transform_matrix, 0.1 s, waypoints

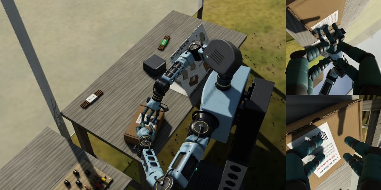R 417 34 99, 14 57 -81, 20 79 58, 38, tips 18 -27 131, 19 28 131, -19 28 131, -19 -25 130. L 373 142 193, 38 -81 -45, 80 5 59, 13, tips 18 15 131, 19 -15 131, -19 -14 131, -19 14 131. Base. Camera -90 956 1495, 33 -58 -75, -90 -44 -6
right matrix: -0.969 0.203 0.145 0.417 0.249 0.786 0.565 0.034 0.001 0.584 -0.812 0.099; gripper: 0.038; thumb: 0.018 -0.027 0.131; index: 0.019 0.028 0.131; middle: -0.019 0.028 0.131; ring: -0.019 -0.025 0.130
left matrix: 0.454 0.804 0.383 0.373 0.589 0.051 -0.806 0.142 -0.668 0.592 -0.451 0.193; gripper: 0.013; thumb: 0.018 0.015 0.131; index: 0.019 -0.015 0.131; middle: -0.019 -0.014 0.131; ring: -0.019 0.014 0.131
base: 0.000 0.000 0.000

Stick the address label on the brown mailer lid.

right matrix: -0.969 0.203 0.144 0.427 0.249 0.784 0.569 0.036 0.002 0.587 -0.810 0.097; gripper: 0.042; thumb: 0.018 -0.029 0.131; ring: -0.019 -0.032 0.132
left matrix: 0.454 0.805 0.382 0.374 0.589 0.051 -0.807 0.142 -0.669 0.591 -0.451 0.192; gripper: 0.014; ring: -0.019 0.013 0.130
base: 0.000 0.000 0.001
